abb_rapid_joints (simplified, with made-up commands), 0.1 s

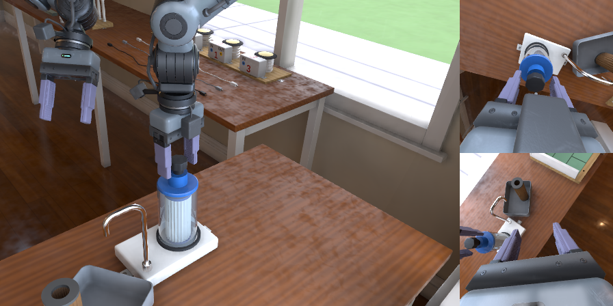R joints 57 66 -114 128 0 -60 -80, 370 -249 1103, 58 0 -82, -1 -100 0, 66. L joints 76 -4 -124 79 -55 -7 -132, 385 -33 1023, 0 1 -100, 80 -60 -1, 61. Torso joints 727. Base. Camera 1053 73 1470, -85 -1 -53, -5 100 6
T_ROB_R: MoveAbsJ [57.2,65.8,-113.8,128.1,-0.1,-60.5,-79.8], v10, fine, tool0;
T_ROB_R: g_MoveTo 66.3;
T_ROB_L: MoveAbsJ [76.4,-4.2,-124.2,78.5,-55.4,-6.9,-132.3], v10, fine, tool0;
T_ROB_L: g_MoveTo 60.9;
Set_torso [727.4];
Set_base [0.0,0.0,0.0];

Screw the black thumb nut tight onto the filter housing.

T_ROB_L: MoveAbsJ [76.5,-4.1,-124.3,78.8,-55.3,-6.9,-132.3], v20, fine, tool0;
T_ROB_L: g_MoveTo 70.2;
Set_base [-0.1,0.0,0.0];
